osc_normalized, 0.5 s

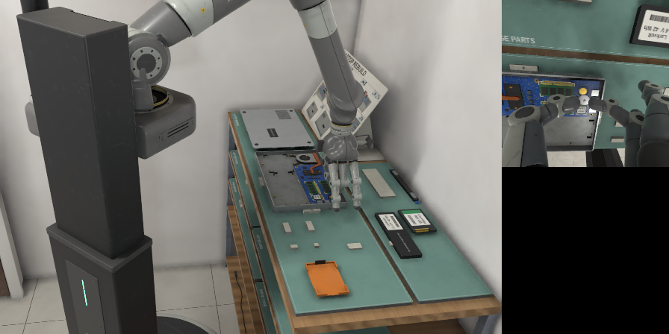R 485 -328 63, -4 -5 -100, -70 -71 6, 12, tips 0 -20 158, 30 100 174, 0 15 160, -30 101 174. Base. Camera -670 -773 837, 72 46 -51, 56 -83 5

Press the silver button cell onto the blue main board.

[0.005, 0.009, -0.120, 0.015, 0.005, -0.037, 1.00, 0.000, 0.000, 0.000, 0.000, 0.000, 0.000, 0.000, 0.000, 0.000, 0.000, 0.000, 0.000, 0.000, 0.000, 0.000]
